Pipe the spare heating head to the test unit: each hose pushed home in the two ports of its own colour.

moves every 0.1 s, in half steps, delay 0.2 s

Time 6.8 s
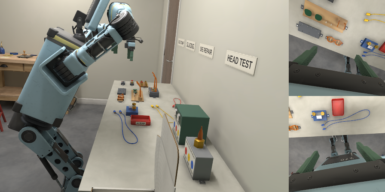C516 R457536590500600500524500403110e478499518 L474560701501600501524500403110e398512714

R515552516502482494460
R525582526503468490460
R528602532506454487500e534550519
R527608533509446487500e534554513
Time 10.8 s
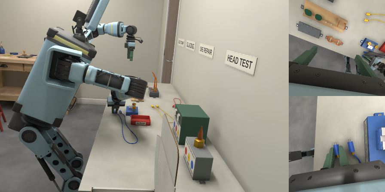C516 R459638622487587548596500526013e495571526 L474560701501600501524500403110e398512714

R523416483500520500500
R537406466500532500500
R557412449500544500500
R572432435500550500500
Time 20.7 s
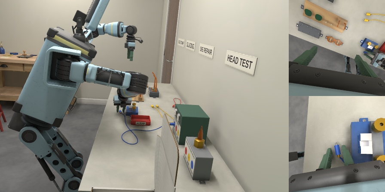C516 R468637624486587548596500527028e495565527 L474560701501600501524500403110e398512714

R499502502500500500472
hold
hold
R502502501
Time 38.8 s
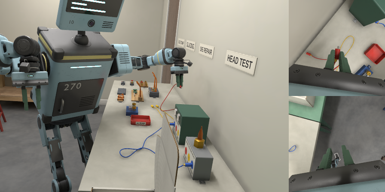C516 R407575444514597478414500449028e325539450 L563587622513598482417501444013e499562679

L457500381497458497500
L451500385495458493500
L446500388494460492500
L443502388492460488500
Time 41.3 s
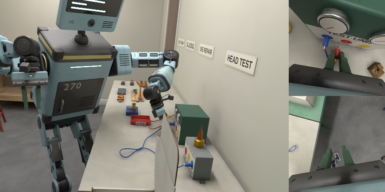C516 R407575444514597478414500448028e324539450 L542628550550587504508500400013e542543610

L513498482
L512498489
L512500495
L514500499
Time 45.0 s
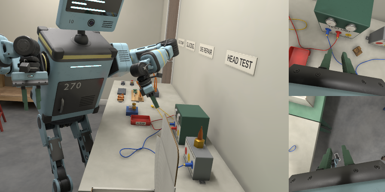C516 R407575444514597478414500448028e324539450 L523597544550587504508500400028e538525602

hold
B502498502
B505494504
B508489507
B511484509
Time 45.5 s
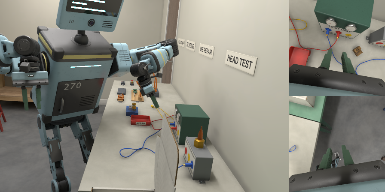C516 R407575444514597478414500448028e325539450 L523597544550587504508500400028e538525602

B514481512
B518477515
B520474517
B522471519
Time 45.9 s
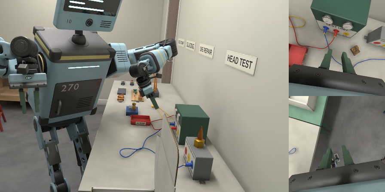C516 R410575435514597478416500446028e327539440 L522597539550587506511500401028e536525598

B524468520
B526466522
B528465523
B529464523
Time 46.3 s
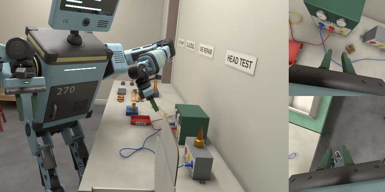C516 R415575419516597479419500441028e332539421 L521597530549587509517500402028e531525590

B529463523
B528463524
B528464524
B527465523
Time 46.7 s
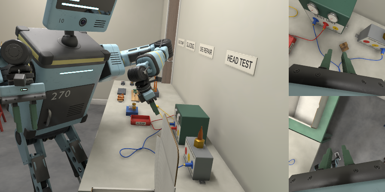C516 R423575400517597481424500435028e340539396 L522597518548587512524500403028e527525579

B526467522
B524469520
B522471518
B520474517
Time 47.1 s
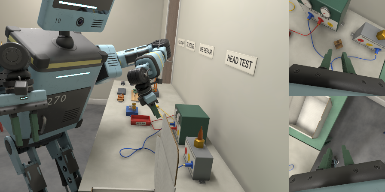C516 R432575383518597482429500430028e349539373 L522597507548587516531500405028e523525569

B518477515
B514481512
B511485509
B508489507
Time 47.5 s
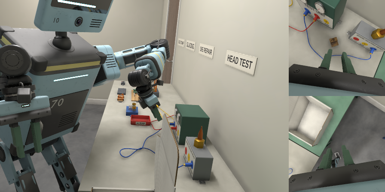C516 R440575371519597483432500427028e358539356 L523597500547587518536500407028e521525560

B505494504
hold
hold
hold
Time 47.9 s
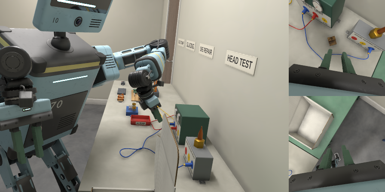C516 R442575367520597483433500425028e361539349 L523597497546587519537500407028e520525557

hold
hold
hold
hold
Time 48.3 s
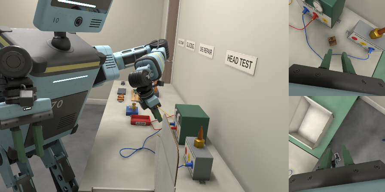C516 R442575368520597483433500425028e361539349 L523597497546587519537500407028e520525557

L508488525500498500500
L515476553
L525468582500494500500
L534466605500492500500e449530627
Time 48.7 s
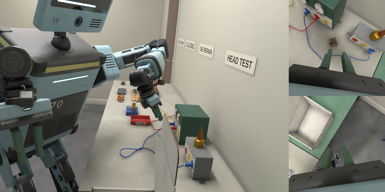C516 R442575367520597483433500425028e361539349 L525596501546587519538500407028e520525559

L536470618500490500500e436552633
L536478621500488500500e427566625
L538484622500488500500
L538486622500488500500
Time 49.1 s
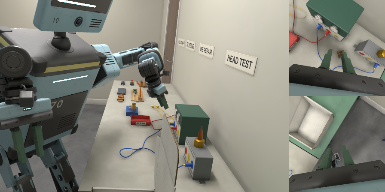C516 R442575368520597483433500425028e361539349 L532589524545587521544500410028e509531585

L539490623503486500500
L539496626503486500500
L539504623501486498500e431578538
L539508623501486498500e436562529
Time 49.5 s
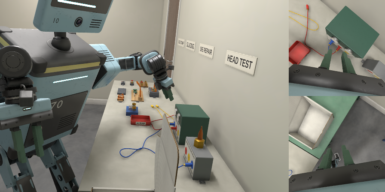C516 R442575368520597483433501425028e361539349 L541586550542587525552500415028e492550606

L539518623503486500500e442550521
L539528623503486500500e451542514
L540536619501486498500e456534512
L537546616501486498500e464526508
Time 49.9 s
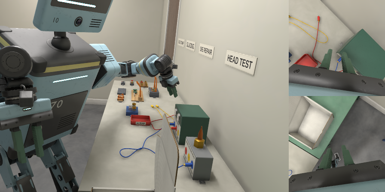C516 R442575367520597483433500425028e361539349 L549589577539587529560500420028e478565613

L536554612501486498500
L534562608501486498500
L535572604501488498500
L533578600501488498500
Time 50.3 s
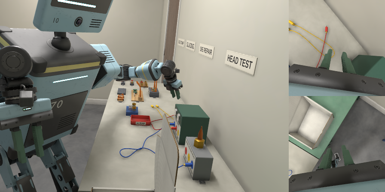C516 R442575367520597483433500425028e361539349 L557600601536587533568500427028e470571615

L531580593503490500500e507498498
L528578584501492498500e514488499
L521564565501494498500e515492497
L516544543503496497500e514496496
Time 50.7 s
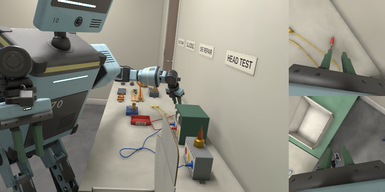C516 R442575367520597483433500425028e361539349 L564618622533587536574500432028e469573615

L510520522
hold
hold
hold
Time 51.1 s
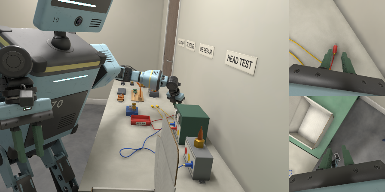C516 R442575367520597483433500425028e361539349 L567626630533587538575500434028e471572614

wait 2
L505520510500496500500
L508540518499494502500
L510550516500494500500
L507548511500494500500
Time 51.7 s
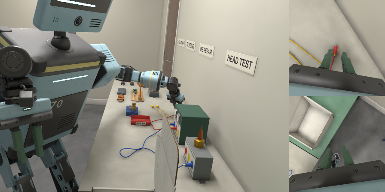C516 R442575367520597483433500425028e361539349 L567629632532587538577500436028e472572614

L502538507
L500524503
L500512500
hold
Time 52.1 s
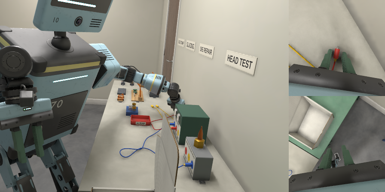C516 R442575367520597483433500425028e361539349 L568638634531587539579500438028e476571612

hold
L500504500500500500472
hold
L499504502
hold
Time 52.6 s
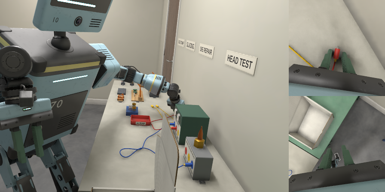C516 R442575367520597483433500425028e361539349 L569638634531587539579500438026e477571612

hold
hold
L497476500
L497442500
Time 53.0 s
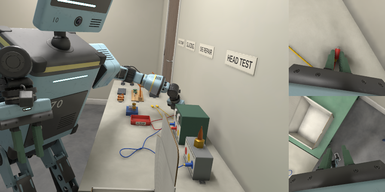C516 R442575367520597483433500425028e361539349 L569638634532586539579499438013e477571612

L498406493500506500500
L495384485500508500500
L492374472500510500500
L490378460502512501500
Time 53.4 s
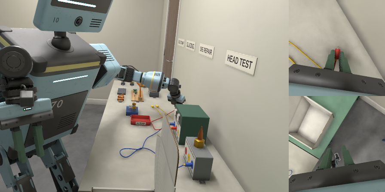C516 R442575368520597483433500425028e361539349 L568627633532587538577500437013e474571613

L486388443502512501500e499486504
L481398423500512500500e503486503
L474418404499514502500e506494500
L469440389499514502500e506494500
